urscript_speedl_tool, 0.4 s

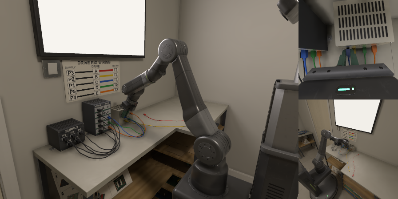R -161 386 1062, -40 87 28, 58 1 82, 13. Base. Camera 459, 0 25 97, 100 -2 0

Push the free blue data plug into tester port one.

speedl(in_tool([0.006, -0.001, 0.003, 0.00, 0.00, 0.00]), a=5)
rq_move(255)
set_base([-0.001, 0.000, -0.001])
